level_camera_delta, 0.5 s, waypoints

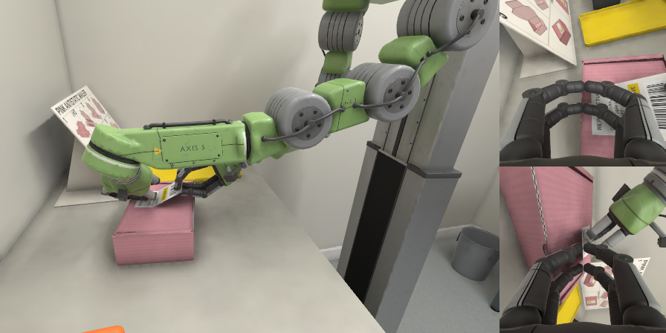R -144 301 576, -87 47 -16, -46 -88 -9, 0, tips 19 -6 147, 18 9 146, -18 8 147, -18 -6 146. L -261 320 575, -25 66 71, 97 17 18, 0, tips 19 8 130, 18 -5 130, -18 -6 130, -18 7 129. Base. Camera 410, 3 39 92, 100 -7 0

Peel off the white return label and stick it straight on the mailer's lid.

R500500500500500500501t500502500i500505500m500505500r500500499 L501506500501500501500t500499500i500503499m500502499r500497500 B500500500
